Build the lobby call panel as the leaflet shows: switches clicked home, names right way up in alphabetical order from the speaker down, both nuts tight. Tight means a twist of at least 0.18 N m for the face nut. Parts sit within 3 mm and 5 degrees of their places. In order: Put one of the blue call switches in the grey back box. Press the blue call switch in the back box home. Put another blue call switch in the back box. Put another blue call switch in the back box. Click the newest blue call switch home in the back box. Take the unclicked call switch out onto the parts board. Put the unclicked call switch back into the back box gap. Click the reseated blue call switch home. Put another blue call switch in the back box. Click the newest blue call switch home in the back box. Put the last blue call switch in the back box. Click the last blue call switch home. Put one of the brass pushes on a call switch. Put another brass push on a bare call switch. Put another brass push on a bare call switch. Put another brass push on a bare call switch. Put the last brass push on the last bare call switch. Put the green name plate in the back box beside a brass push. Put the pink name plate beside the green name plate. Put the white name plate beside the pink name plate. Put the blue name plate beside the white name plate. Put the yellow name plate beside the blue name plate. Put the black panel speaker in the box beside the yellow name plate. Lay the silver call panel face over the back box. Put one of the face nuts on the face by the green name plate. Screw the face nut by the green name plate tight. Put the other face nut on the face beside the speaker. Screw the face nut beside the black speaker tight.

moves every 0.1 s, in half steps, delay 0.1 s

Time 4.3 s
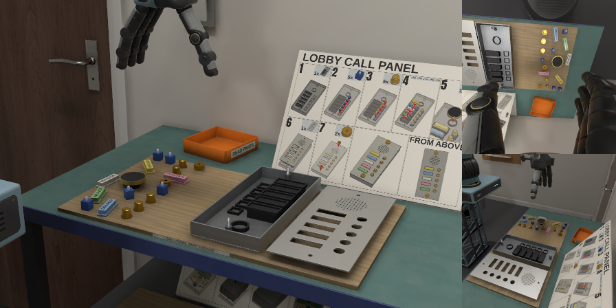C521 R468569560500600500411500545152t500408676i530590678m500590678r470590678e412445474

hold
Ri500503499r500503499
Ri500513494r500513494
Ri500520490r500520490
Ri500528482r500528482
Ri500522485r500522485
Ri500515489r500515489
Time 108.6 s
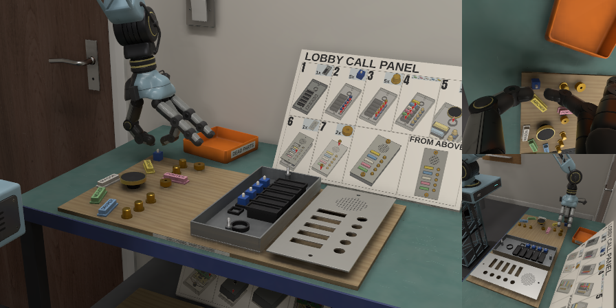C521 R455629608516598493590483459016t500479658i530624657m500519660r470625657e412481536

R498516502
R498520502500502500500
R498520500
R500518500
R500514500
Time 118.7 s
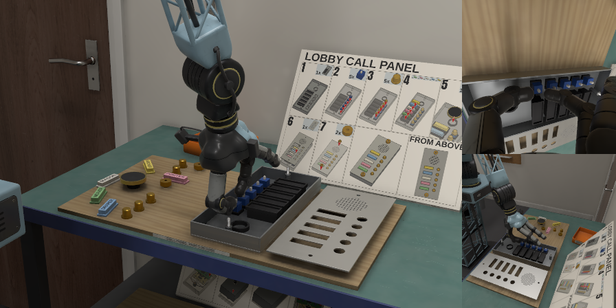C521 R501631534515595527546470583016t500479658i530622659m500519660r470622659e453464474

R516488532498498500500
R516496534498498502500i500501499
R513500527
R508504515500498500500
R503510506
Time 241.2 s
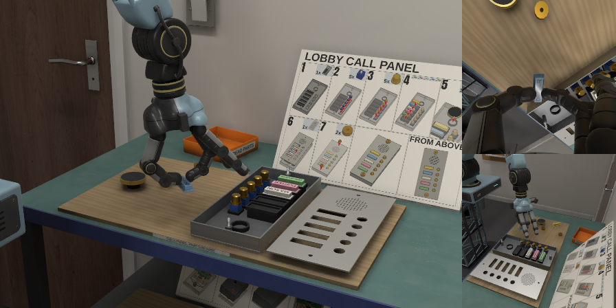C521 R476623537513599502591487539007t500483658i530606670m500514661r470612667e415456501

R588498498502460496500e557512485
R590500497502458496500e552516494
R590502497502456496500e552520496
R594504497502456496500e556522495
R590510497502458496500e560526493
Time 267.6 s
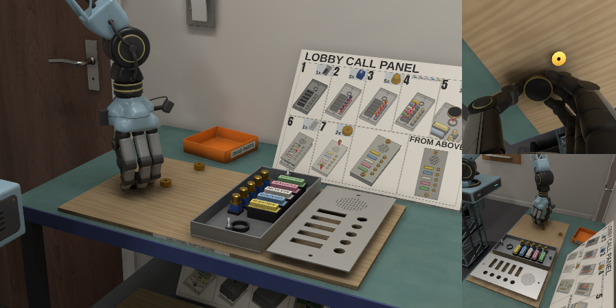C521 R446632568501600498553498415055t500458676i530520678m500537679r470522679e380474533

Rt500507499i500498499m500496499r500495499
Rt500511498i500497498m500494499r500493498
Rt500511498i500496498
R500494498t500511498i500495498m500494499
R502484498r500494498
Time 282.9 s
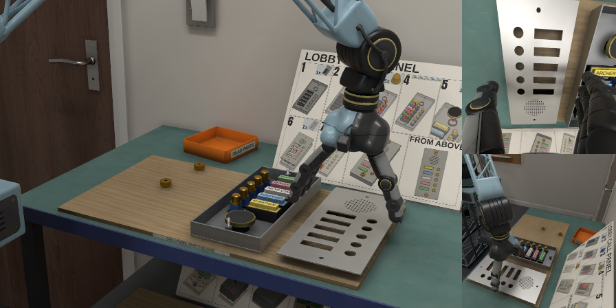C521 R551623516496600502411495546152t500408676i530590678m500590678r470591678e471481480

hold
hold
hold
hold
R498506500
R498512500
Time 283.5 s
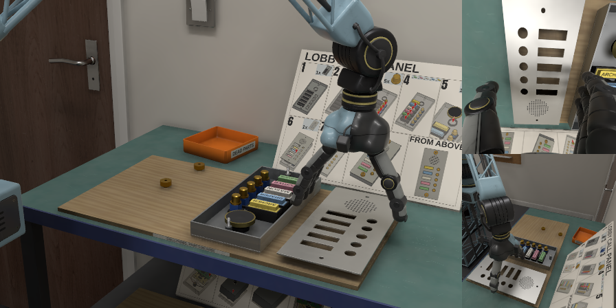C521 R552623516498600500411498546152t500407676i530590678m500590678r470591678e470480481

R500522500
R500528500
R498530500
R498530500
R500526500
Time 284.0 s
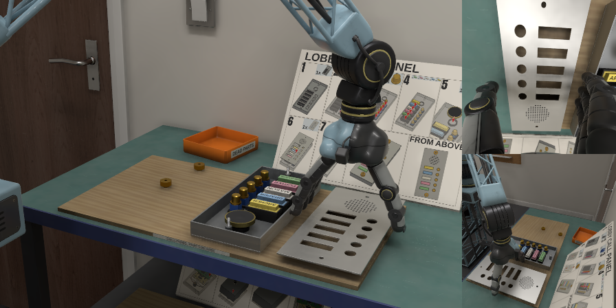C521 R552629516498600500411498546152t500407676i530590678m500590678r470591678e472483482

R500520500
R498512500
R498508500
hold
hold
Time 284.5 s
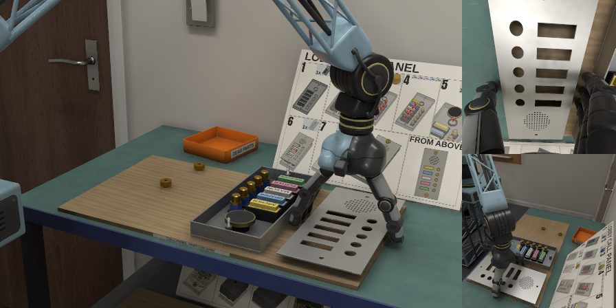C521 R552634516498600500411498546152t500407676i530590678m500590678r470591678e474486483

hold
Rt500503500i500498500m500498500r500498500
Rt500506500i500495500m500495500r500495500
Rm500495500
Rt500505500i500496500m500495500r500496500
Rt500504500i500496500m500496500r500496500
Rt500504500i500496500m500496500r500496500
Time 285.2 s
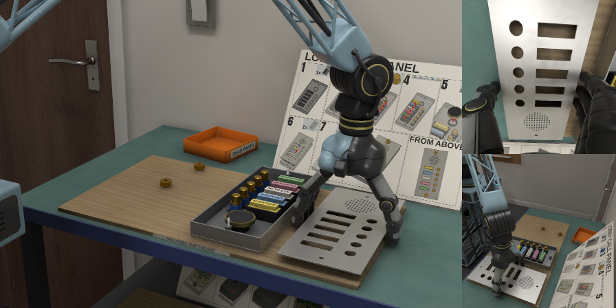C521 R552634516498600500411498546146t500414676i530584679m500584678r470585678e474486483

Rt500499500i500496500m500496500r500496500
Rt500498500i500501500m500501500r500499500
Rt500507503i500498501m500497501r500498501
Rt500517505i500494502m500494502r500495502
Rt500523505i500489503m500488503r500489503
hold
Ri500489502m500488502r500488502
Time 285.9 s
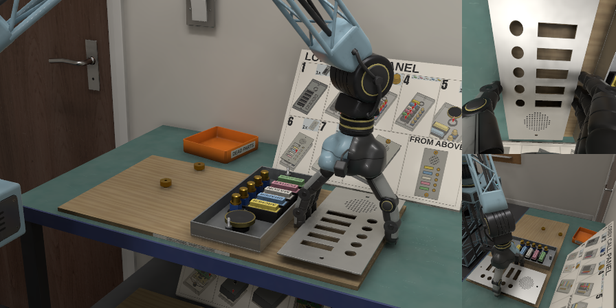C521 R552634516499600500411499546141t500417677i530581679m500581678r470581679e474486483

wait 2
R500492498r500490502
R500480498e490490501
R500464500502504500500e484482500
R496452504502510500500
R489448505500522502500
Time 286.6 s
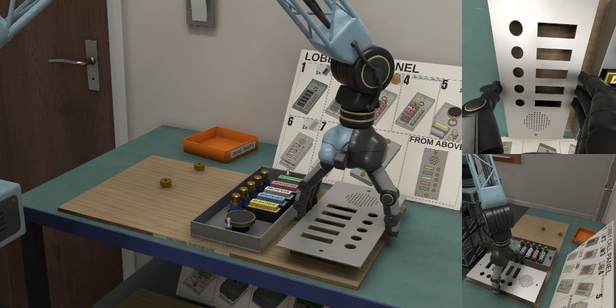C521 R552629516499600501412498548140t500417677i530580679m500580678r470580679e472484483

R483456508500536502500
R477470513500552500500
R472482515500564500500
R470490516500568500500
R470494516500568500500
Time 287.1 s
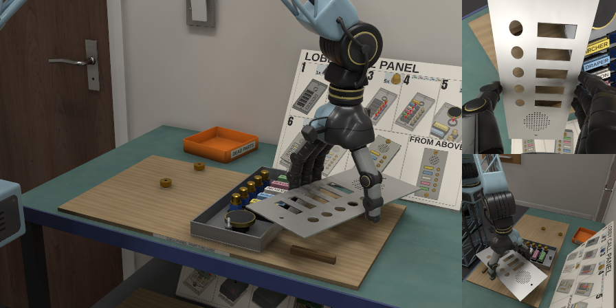C521 R546621519499600502443498582140t500417677i530580679m500580678r470580679e464477487

R467496514500568500500
R468496516500568500500
R468498516500568500500
R470498516500568500500e465496542
R470498516500568502500
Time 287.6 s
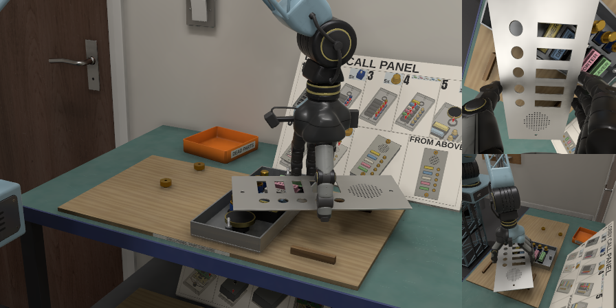C521 R538621524501600503505497600140t500417677i530580679m500580678r470580679e455474496

R470498516500568500500
R469498514498570500500
R468498516500570500500
R468498518500568500500
R468498516500568500500
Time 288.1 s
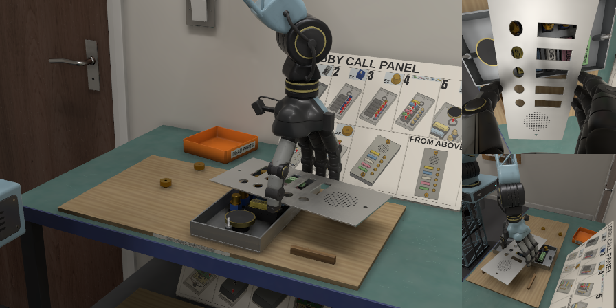C521 R530621528502600502561497579140t500417677i530580679m500580678r470580679e445473506

R468498516500568500500
R468498516498568500500e457506543
R470498516498568500500e457510545
R470500518500568500500e458510541
R470500516500568500500e460510539
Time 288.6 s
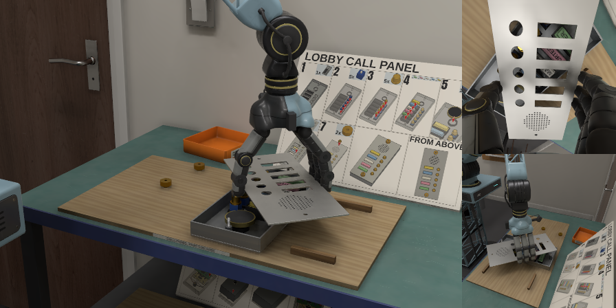C521 R521621533503600500598497518140t500417677i530580679m500580678r470580679e435474517

R470502516500568500500e462512537
R472510515500562500500e468516536
R475514511500552500500e473518531
R483510508500536500500e482514522
R491506505500522500500e490510515
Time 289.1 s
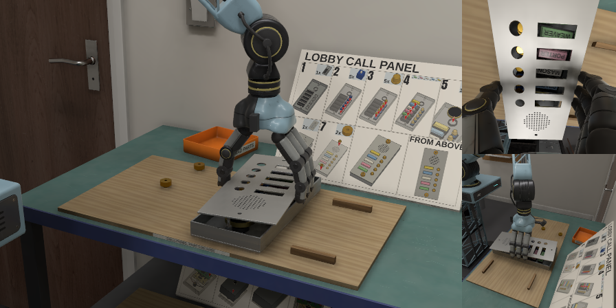C521 R514623537502600499592497461140t500417677i530580679m500580678r470580679e425477527

R496502502500510500500
hold
R500498500500500500500
R500498500
hold
Rt500519504m500488503r500489503
hold
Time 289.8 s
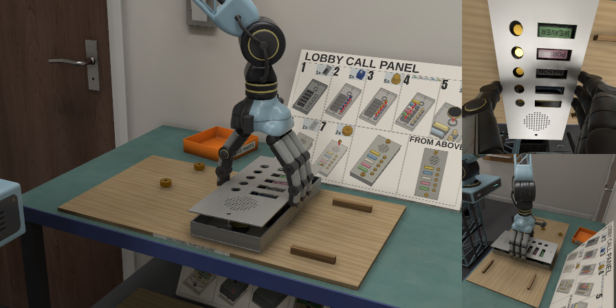C521 R513624537502600498589497454140t500417677i530580679m500580678r470580679e424479529

hold
R500500500502502502500
R502502498502502504500
R502502498
R500502500
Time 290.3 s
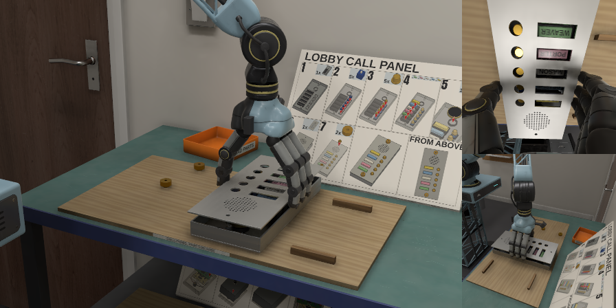C521 R513625537501600499589499454140t500416677i530580679m500580679r470580679e425479529

R498502500
R500502500
R500502500
R500502500
hold
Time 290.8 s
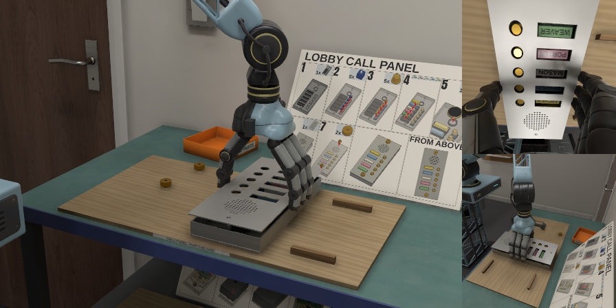C521 R513626537501600500589499454140t500416677i530580679m500580679r470580679e426479529

hold
hold
R498500500
R500504500
R500506500
R500506500
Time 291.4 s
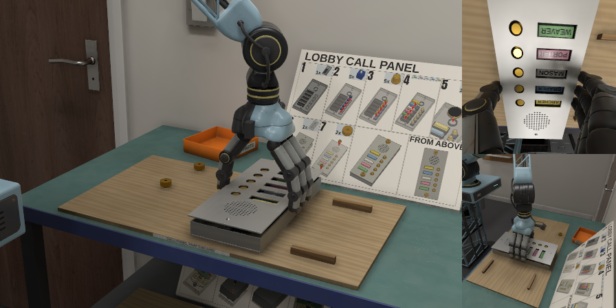C521 R513627537501600500589499454140t500416677i530580679m500580679r470580679e426480529

R500506498
R500504498
R500504500
R498502500
R500502500
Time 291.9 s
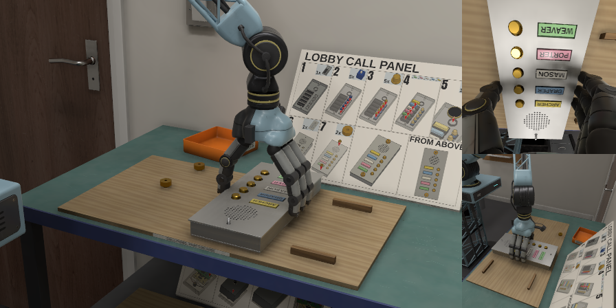C521 R513629537501600499589499454140t500416677i530580679m500580679r470580679e427481530

hold
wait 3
R498500500t500509502i500495501m500494501r500495501
Rt500501500i500500501m500500501r500500501
Rt500499500i500501500m500501500r500501500
hold
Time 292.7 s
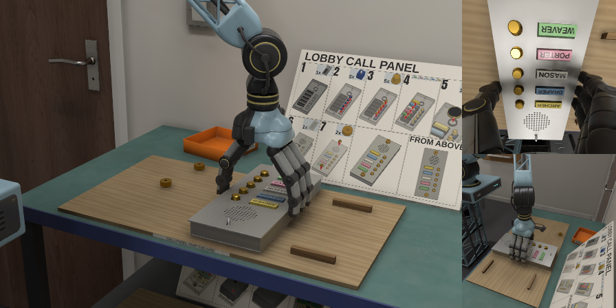C521 R513629537501600499589499454143t500415676i530582679m500581679r470582679e427481530

Rt500499500i500501500m500501500r500501500
hold
Rt500495500i500505500m500505500r500505500
Rt500493500i500507500m500507500r500506500
Rr500506500
Rm500503500
Ri500501500m500501500r500501500
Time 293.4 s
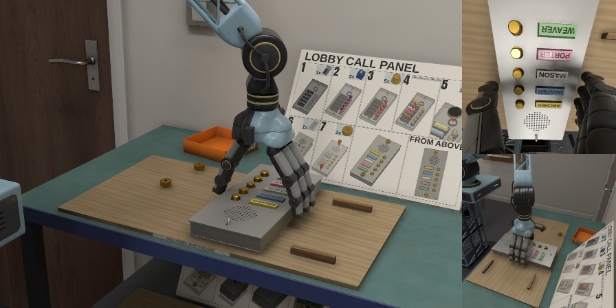C521 R513629537501600499589499454152t500407676i530590679m500589678r470589679e427481530

hold
R500496500t500501500
R500492500
R500482500
R500472498
R500464498
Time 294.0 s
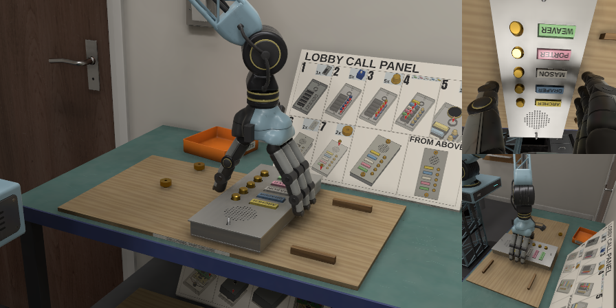C521 R513627537501600500589499454152t500408676i530591678m500591678r470590679e426480530

R500462500
R500468502
R500478500
R502488500
R500494500
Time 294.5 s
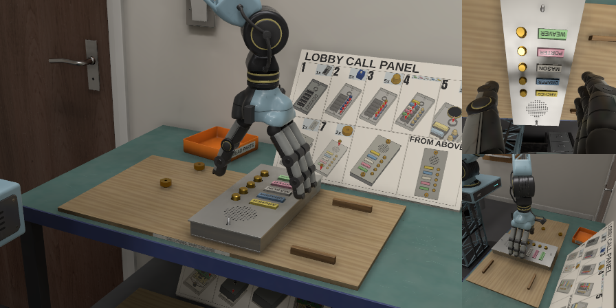C521 R513619537501600500589499454152t500408676i530591678m500591678r470590679e423476527

hold
hold
hold
Ri500502499r500503499
Ri500511495r500512494
Ri500521488r500522488
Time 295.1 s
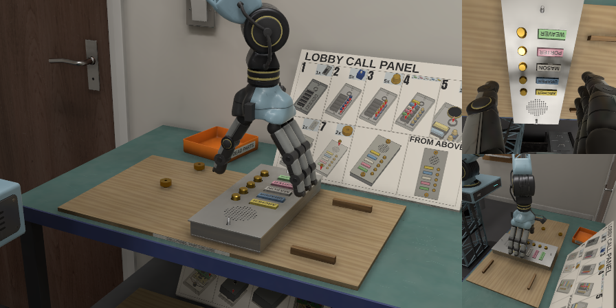C521 R513618537501600499589499454152t500408676i530591678m500591678r470591678e423476526

Ri500520489r500520488
Ri500524483r500524483
Ri500517487r500517487
Rr500512491
hold
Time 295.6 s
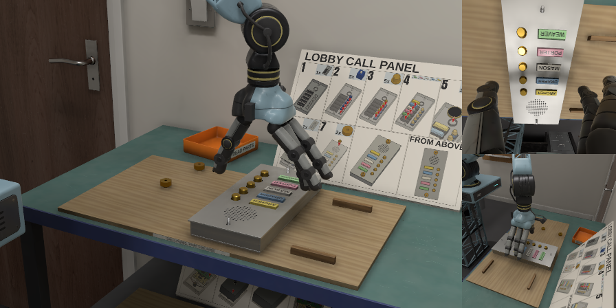C521 R513618537501600499589499454152t500407676i530622659m500591678r470622659e423476526

hold
R500496500t500503500m500496500
R498492502t500507500m500493500
R491488513t500510500m500490500
R485486524t500510499m500490499
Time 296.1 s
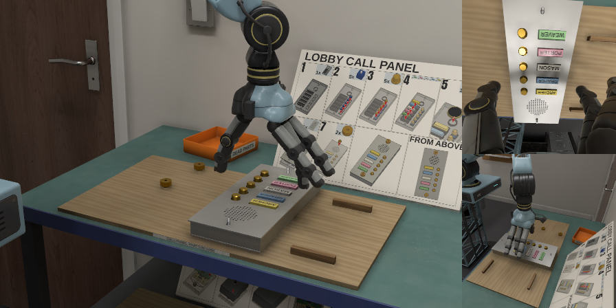C521 R513617538501600500589499454149t500412677i530624657m500585679r470625657e422475526

R474490539t500509499m500490499
R468496552t500508499m500490499
R463498563500500498500t500507500m500490500e461510525
R459500565t500507500m500489500
R457500565t500507500m500488501
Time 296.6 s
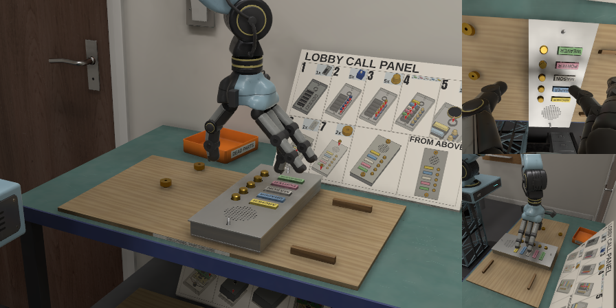C521 R506615549501600499589499454123t500424676i530624657m500571678r470625657e415475530

R459500565t500507500m500488501
R461500565t500508499m500488500
R459500565t500508500m500489500
R459500565500500498500t500508500m500489499
R459502563t500509500m500489493
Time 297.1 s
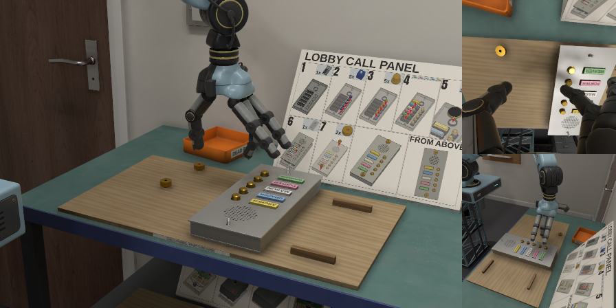C521 R494615569502600499588498453093t500435676i530624657m500552678r470625657e406478535

R461506561t500509500m500488488
R466516554t500510500m500489485
R472526550500500500500t500510500m500490488e481530528
R473534543t500509497m500490493
R474538539t500510492m500490497
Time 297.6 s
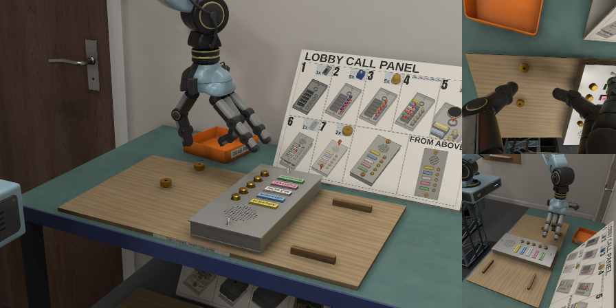C521 R485620585503600498588497454062t500448676i530624657m500534662r470625657e398483541

R478538535t500511487m500494499
R483536528500498500500t500511484m500495499
R488528520t500511488m500497500
R493518509t500509493m500497500
R496510504t500507498
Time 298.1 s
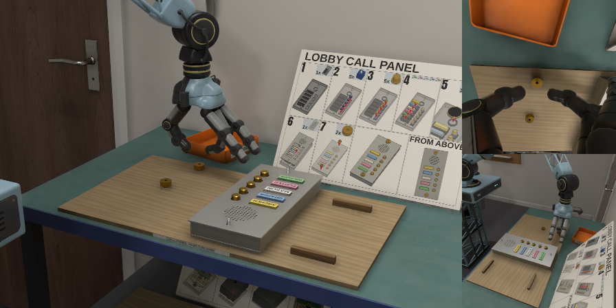C521 R481628592503600498589497454038t500464660i530624657m500525660r470625657e397491547

Rt500506500
R500502500t500505501
Rm500499499
Rt500505499i500497503m500494497r500497503
Rt500502500i500501500m500500501r500499500
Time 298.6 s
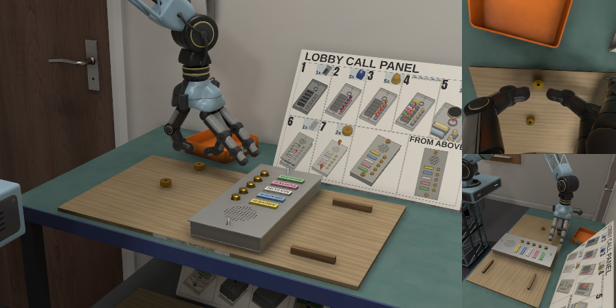C521 R480630593503600498589497454027t500472658i530624657m500523660r470625657e397491548

Rt500502499i500499501m500497499r500499501
Rt500500501i500501499m500503502r500502498
R500504500
R500508498
R500514498
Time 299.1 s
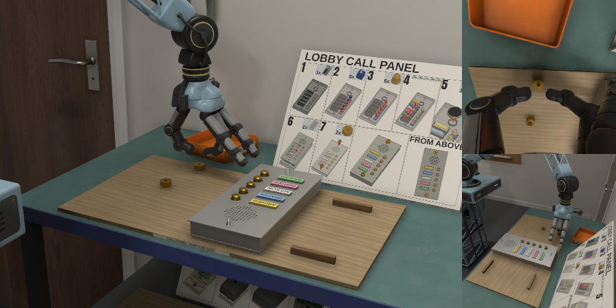C521 R480630593503600498589497454024t500474658i530624657m500522660r470624658e397491548

R500520500r500503497
R502522500
R502518500
R500512498
R500508500
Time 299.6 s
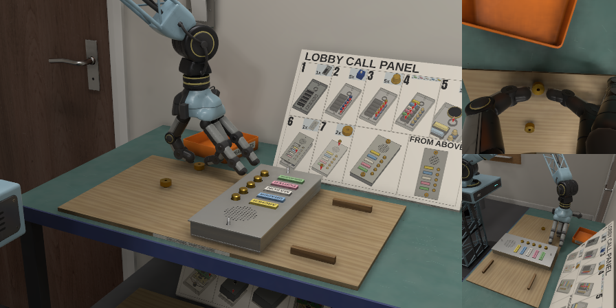C521 R481635593503600498589497454026t500474658i530624657m500523660r470622659e398494550

R500504500
hold
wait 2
Rt500502500m500498500r500502498
Rt500506500m500495500
hold
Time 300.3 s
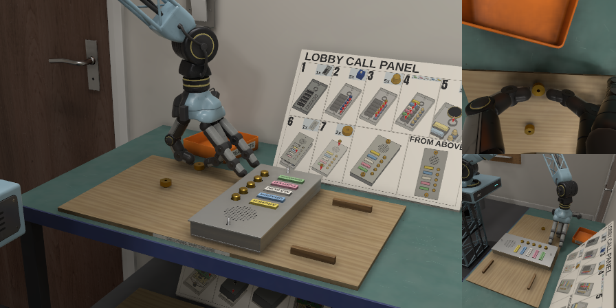C521 R480636593503600498589497454024t500475658i530624657m500522660r470622659e398494550

Rm500495500
Rt500499500m500495500
Rt500500499i500499501m500497499
Rt500501498i500494505m500496497r500499501
R500498500i500493506r500496503
